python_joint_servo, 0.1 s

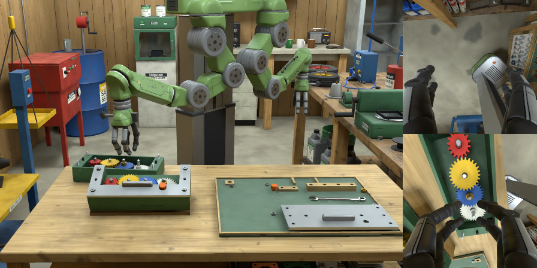R joints 101 -37 94 57 115 157 -106, 26 -537 970, 4 3 -100, -49 87 0, 27, tips 18 -22 147, 18 21 147, -18 20 146, -18 -20 146. L joints 92 -52 81 87 68 -158 107, 69 467 944, 0 0 -100, 66 -76 0, 126, tips 18 74 147, 18 -74 147, -18 -74 147, -18 74 147. Torso joints 739. Base. Camera 1255 -1361 1498, -68 66 -31, 70 72 0
right.servo_j([1.757, -0.649, 1.644, 0.994, 2.004, 2.734, -1.857])
right.gripper.move(0.027)
right.move_thumb(0.018, -0.022, 0.147)
right.move_index(0.018, 0.021, 0.147)
right.move_middle(-0.018, 0.020, 0.146)
right.move_ring(-0.018, -0.020, 0.146)
left.servo_j([1.608, -0.904, 1.409, 1.527, 1.195, -2.755, 1.874])
left.gripper.move(0.126)
left.move_thumb(0.018, 0.074, 0.147)
left.move_index(0.018, -0.074, 0.147)
left.move_middle(-0.018, -0.074, 0.147)
left.move_ring(-0.018, 0.074, 0.147)
torso.move(0.739)
base.move(0.000, 0.000, 0.000)

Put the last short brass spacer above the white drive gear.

right.servo_j([1.757, -0.648, 1.681, 0.970, 1.959, 2.785, -1.902])
right.gripper.move(0.028)
right.move_index(0.018, 0.022, 0.147)
right.move_middle(-0.018, 0.022, 0.146)
right.move_ring(-0.018, -0.022, 0.146)
left.servo_j([1.608, -0.904, 1.410, 1.527, 1.195, -2.756, 1.875])
